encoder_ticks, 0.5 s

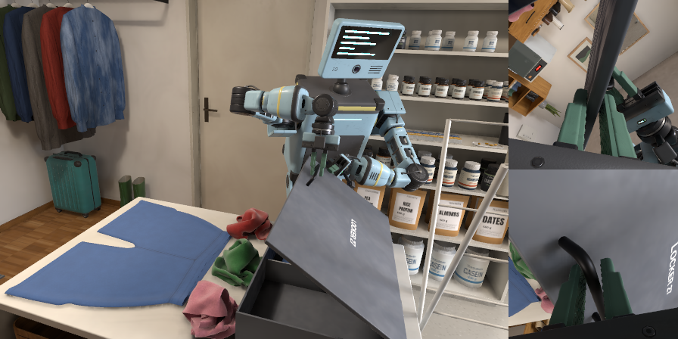R joints 135 41 -101 96 -87 89 -100, 555 -242 1099, 24 -11 -97, 44 90 1, 17. L joints 73 9 -86 115 -38 -61 20, 443 -156 1051, 78 -62 13, 23 48 85, 14. Torso joints 445. Base. Camera 1503 -597 1467, -93 15 -35, 15 99 4
3583,2518,897,3146,1053,3063,905,17,2875,2150,1074,3357,1611,1356,2281,14,445,0,0,2048

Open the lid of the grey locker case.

3623,2519,924,3125,1086,3117,888,34,2876,2150,1075,3357,1612,1356,2280,14,445,0,0,2048
